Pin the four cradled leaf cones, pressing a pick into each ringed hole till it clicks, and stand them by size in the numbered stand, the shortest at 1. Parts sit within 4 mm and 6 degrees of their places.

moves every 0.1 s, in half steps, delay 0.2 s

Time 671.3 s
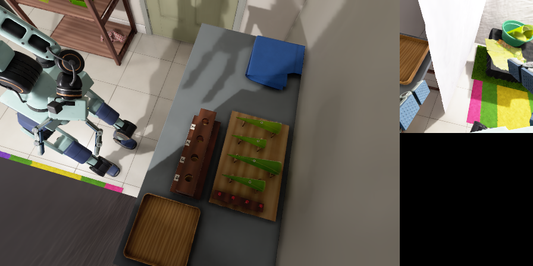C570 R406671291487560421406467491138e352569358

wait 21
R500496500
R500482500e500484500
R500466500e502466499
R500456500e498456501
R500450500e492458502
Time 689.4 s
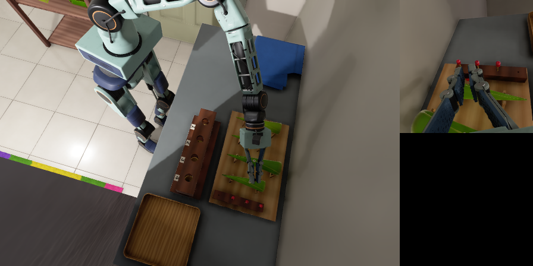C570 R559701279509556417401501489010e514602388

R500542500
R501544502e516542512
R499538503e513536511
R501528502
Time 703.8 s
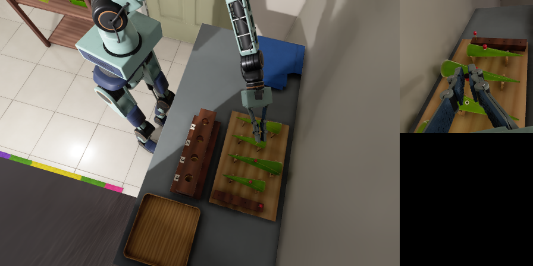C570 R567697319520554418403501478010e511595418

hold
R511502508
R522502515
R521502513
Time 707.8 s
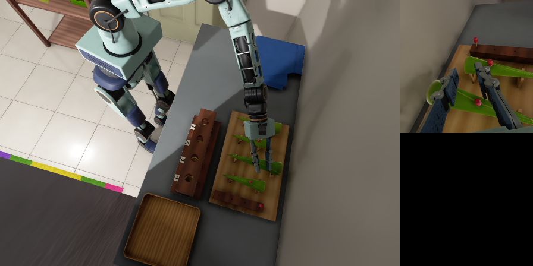C570 R570707288519557420402501478033e517607397

R494502391
R494504403
R498508426502498499500
R501508456
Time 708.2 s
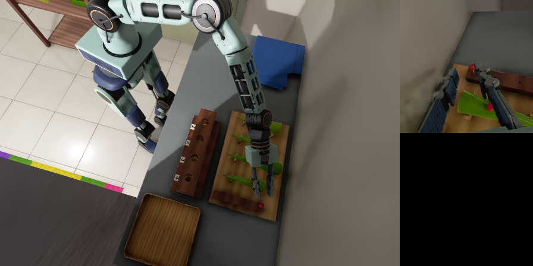C570 R568708265518559421402501478033e513610374

R501502481
hold
R501500502
hold
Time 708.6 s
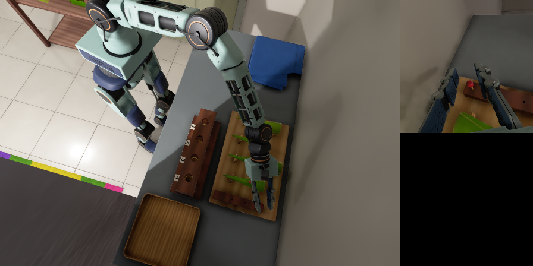C570 R568709256519560422403501478033e509614364

R501510502
R501528502
R500538500
R500532500
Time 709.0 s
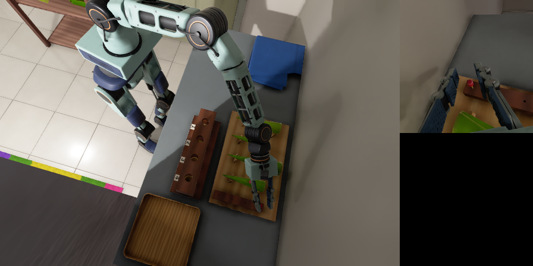C570 R568710257519560422403501478033e509614364

R501522502
hold
R500502500
hold
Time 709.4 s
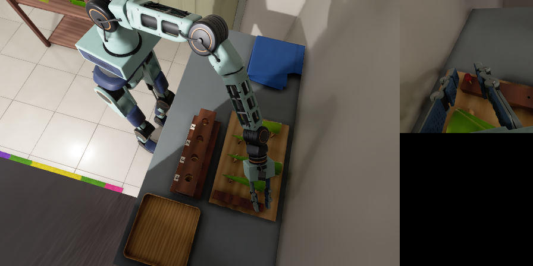C570 R568717257519560422403501477033e511620364

hold
R500500500500500500467
hold
hold
hold
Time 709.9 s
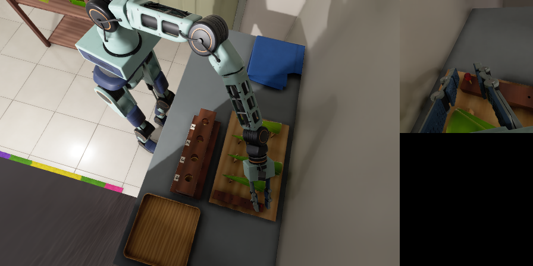C570 R568717257519560422403501477029e511620364

hold
hold
hold
hold
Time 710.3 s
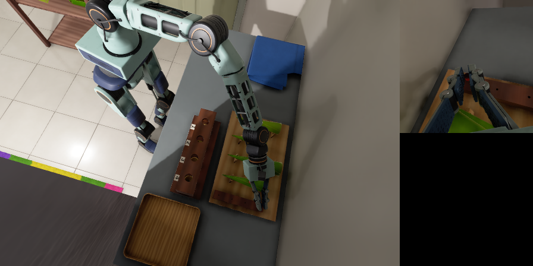C570 R568717257519560422403501477011e511620364

R499494498
R499482498
R500466500e495472503
R500450500e493462504
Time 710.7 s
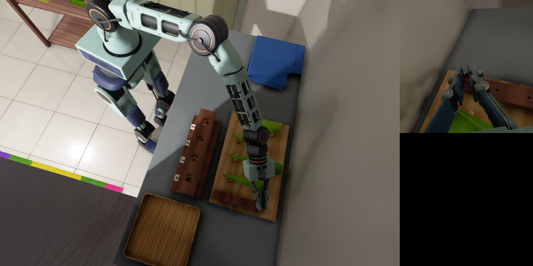C570 R568716257519560422403501477010e511620364

R501438506e488448507
R501428513e483436511
R501432534503498501500e489434525
R504448562503496501500e497438548
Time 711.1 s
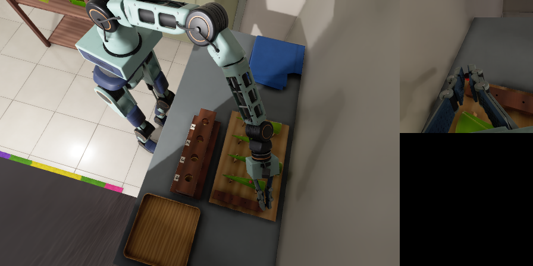C570 R568704257519560422403501477010e509612365

R508470585e506450568
R508488596500498500500e513464577
R509498603501496502500
R507502604501496502500
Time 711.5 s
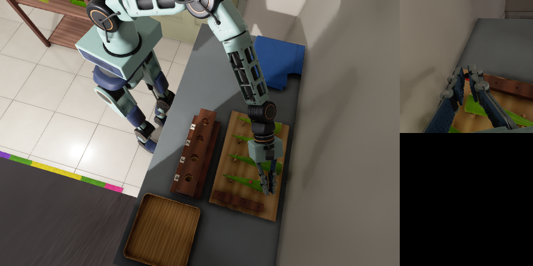C570 R569694272521561423403502475010e508599375

R507502604501496502500
R508502601
R509500603501498502500
R507502604501496502500
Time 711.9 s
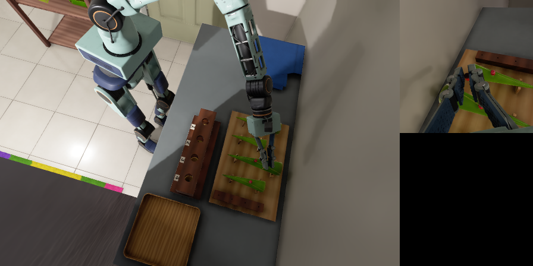C570 R571694294524561424404501471010e510593393

R508500601502496499500
R508502601502496499500
R509504603501496502500e485486556
R508506601501496502500
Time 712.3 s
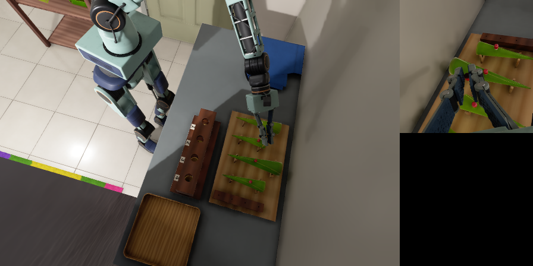C570 R573694317526561425405502469010e508588406

R507514587
R503522558
R501524531
R502512512
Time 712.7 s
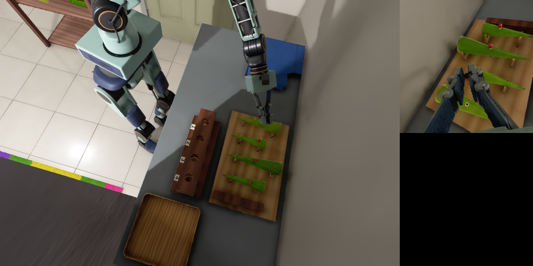C570 R574696337527562426406502466010e506586417

R501502502500498500500
hold
hold
hold
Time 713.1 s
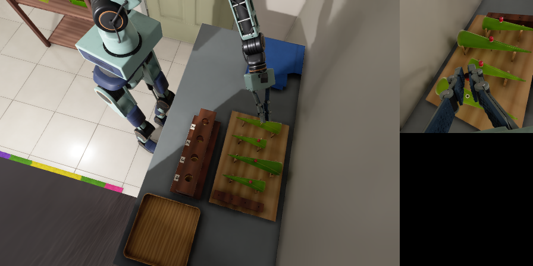C570 R574699339528562427406501466010e506588420

R508502514
R517504527
R517504527
R510504517
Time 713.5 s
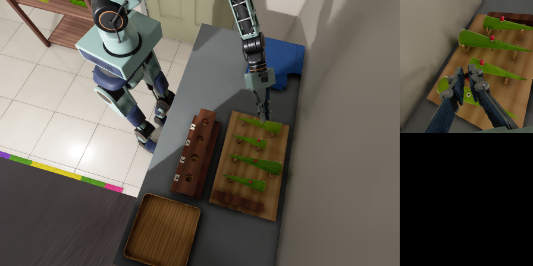C570 R576699342528562427406501466010e507588420

R504504507
R501506502
R500510500
R500510500
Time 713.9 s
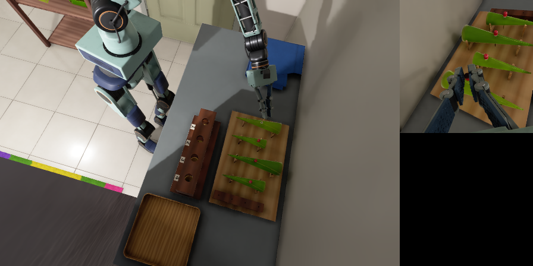C570 R577700345528562427406501466010e507589421

R500506500
hold
hold
R499514498
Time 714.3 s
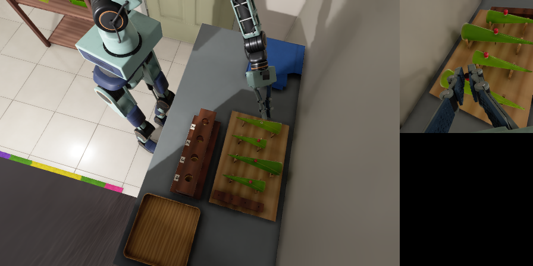C570 R577701345528562427406501466010e508590421

R499530498
R502542499
R501546502
R501538502
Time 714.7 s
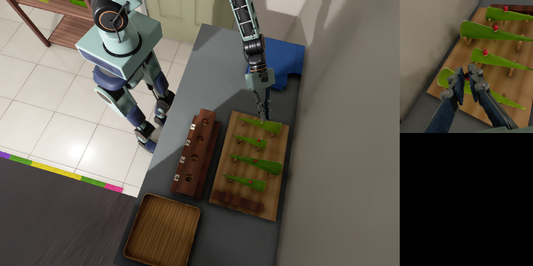C570 R577707344528562426406501466010e510595422

R500526500
R500520500
R500516500
hold
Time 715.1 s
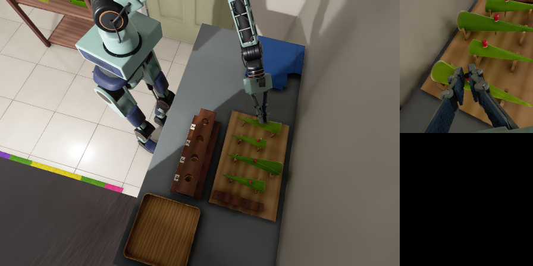C570 R577713344528562427406501466010e512599423

hold
hold
R498502501501500502540
R498502501501500502540
R500502500502500499540
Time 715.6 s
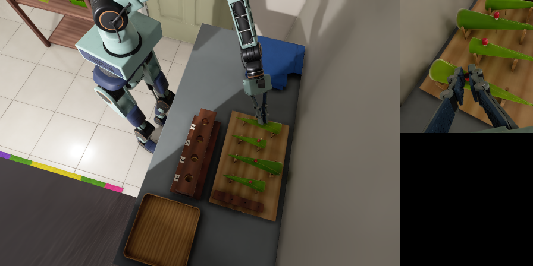C570 R577714344528562426406501466010e513601423

R502500499500500500540
R500500500500500500530
hold
hold
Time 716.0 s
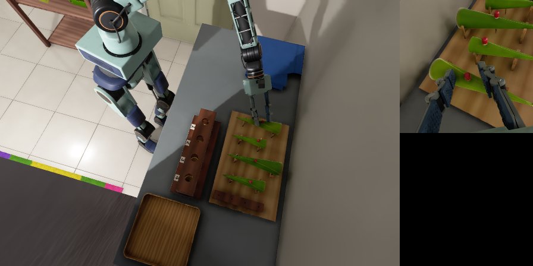C570 R577715345528562427406501466053e513601423

hold
R502488499501498502500
R504468500503496501500
R509460495509490504500
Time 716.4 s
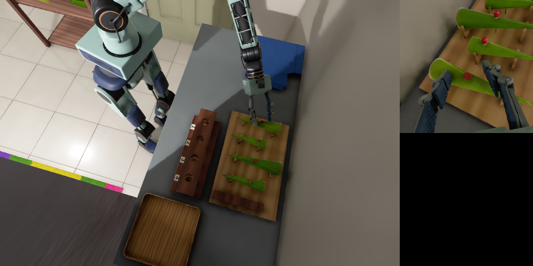C570 R577715345528562427406501465062e513601423

R517466490516480507500
R526474485521474509500
R530482488523472512500
R530482483521472513500
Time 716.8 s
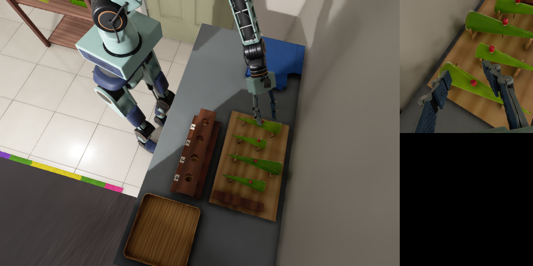C570 R580707343533569436410501456062e509592417

R527484478521470513500
R517486472519470514500
R499492469519470514500
R485498469518470515500
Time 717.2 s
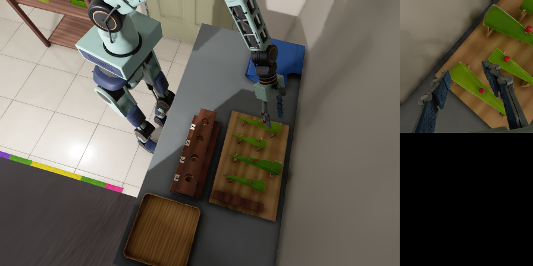C570 R586704339536581455422500438062e504583393

R476500472517470518500
R469506478518470520500
R467508477517470518500
R469510476515470519500
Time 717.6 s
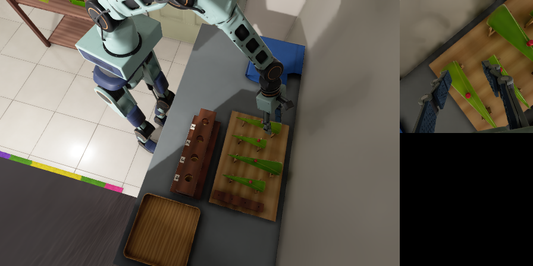C570 R582703333533590473437500423062e494583366

R471510477513470520500
R474512473512470521500
R476516472510472522500
R480516472507474521500
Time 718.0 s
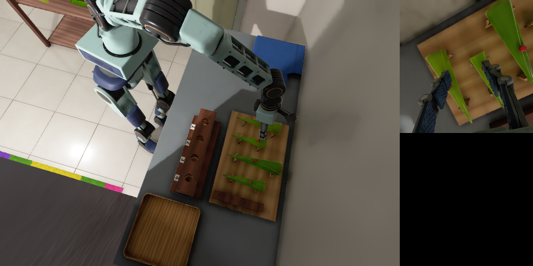C570 R576705327523597489455500411062e485590348

R484516472506480515500
R490512478502488508500
R496508489500496504500
hold
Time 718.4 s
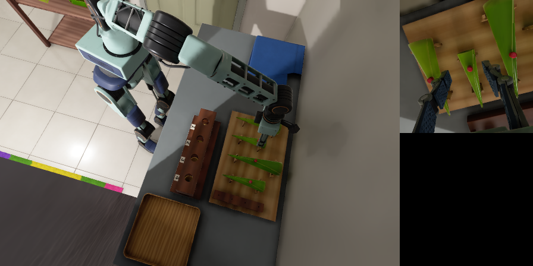C570 R571708321511599497470500404062e486600341

hold
hold
R500518500
R500538500
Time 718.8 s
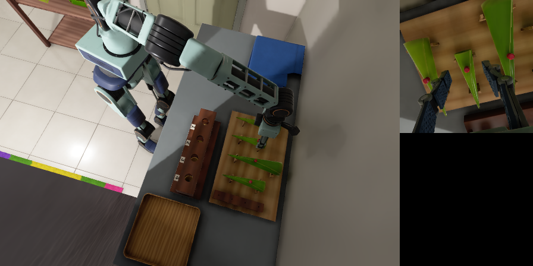C570 R571709320510599497471500404062e486602341

R500552500
R500554500
R498546501
R500530500
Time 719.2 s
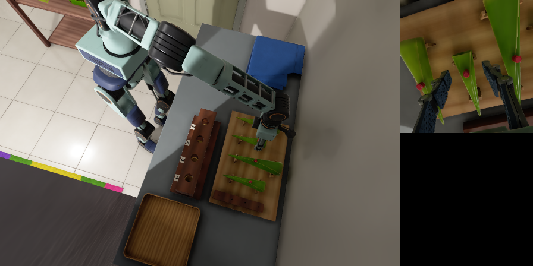C570 R571717320510599497471500404062e488606340

R500514500
hold
hold
hold
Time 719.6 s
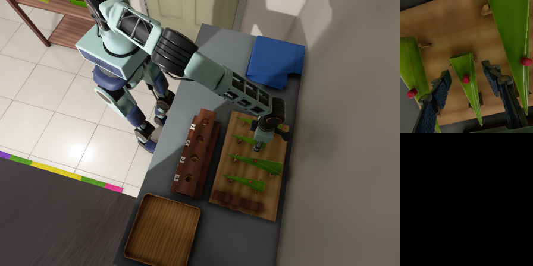C570 R571723321510599497471500404062e489610340

R500500500500500500470
hold
hold
hold
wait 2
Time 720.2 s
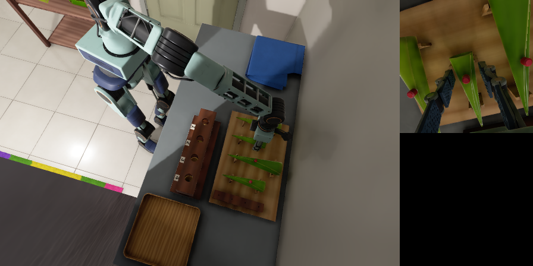C570 R571723321510599497471500404035e489610340

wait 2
R502480499
R502458499499500498500
R500434500499500494500
R496422500498498488500e463430504
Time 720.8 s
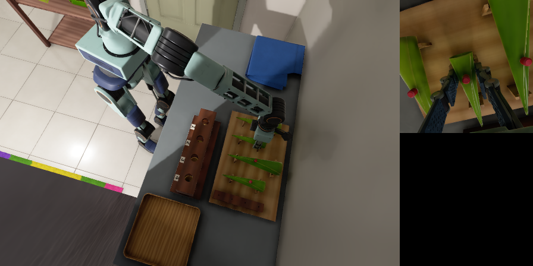C570 R571721321510599497471500404033e489609340

R493426499495496478500e446420502
R490442499492494470500
R486450499490490466500
R482452501492488465500
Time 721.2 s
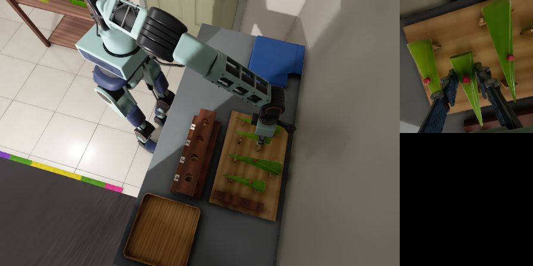C570 R571706321520598494473500404033e481596340

R477456504495486466500
R471460502496484468500
R467464502496484468500
R463468503497486465500
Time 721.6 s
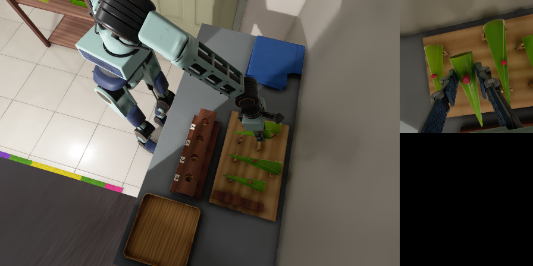C570 R567696321545589491481500402033e465582340

R458472503497488465500
R455476502498490464500
R454480503498494464500
R451484502498498464500
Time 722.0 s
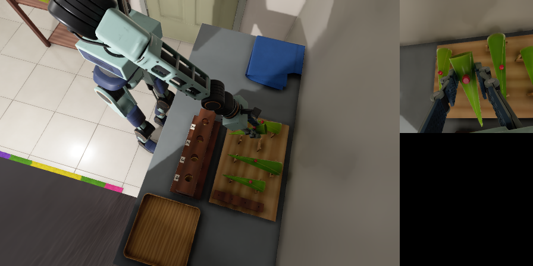C570 R559688321567574494491500400033e447577337

R450484505497504463500
R452486504499508462500e455518481
R452486504498510464500e451530474
R452486504497512465500
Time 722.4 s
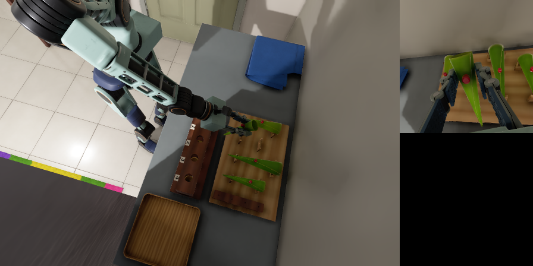C570 R548684322584554494493500400033e434578335

R454486507495514466500
R455486509495514466500
R455484509493514467500
R456482515492512465500e450582464
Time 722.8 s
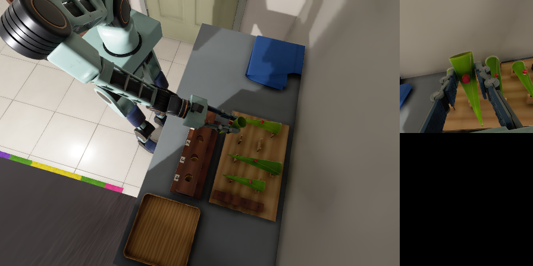C570 R536681324595526483483501402033e423588328

R458482523491510464500
R457484531492508465500
R447488545493504474500
R437494556496500484500
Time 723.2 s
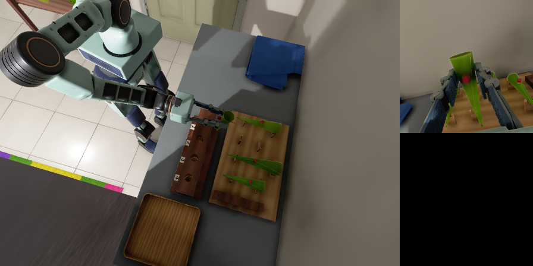C570 R527677327597504475475501403033e415602322

R440504545
R455514525e464522506
R476514511499498498500
R493506504
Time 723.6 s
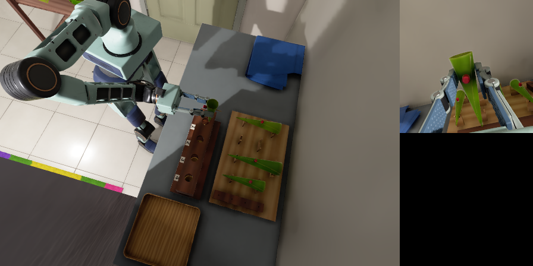C570 R513676337596490473473501404033e404615321

hold
hold
R505526497
R507552496
